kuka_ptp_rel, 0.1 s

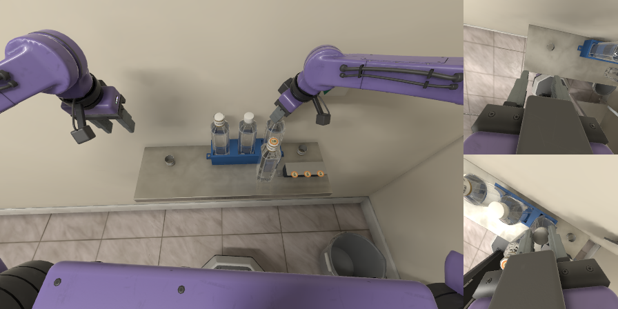R joints 122 36 52 101 -53 -58 22, 555 -117 231, 23 25 -94, 72 -69 0, 29. L joints 118 78 77 127 -51 -110 89, 432 294 302, 21 1 -98, 9 -100 0, 44. Torso joints 784. Base. Head 3 59. Camera 118 3 705, 52 3 -85, 5 -100 0

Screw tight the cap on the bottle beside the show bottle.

R: PTP_REL {A1 2.54, A2 -4.73, A3 -2.80, A4 -0.10, A5 0.43, A6 0.03, A7 14.49}
R: GRIP(0.0)
L: PTP_REL {A1 0.02, A2 -0.03, A3 0.01, A4 0.01, A5 0.03, A6 -0.03, A7 0.05}
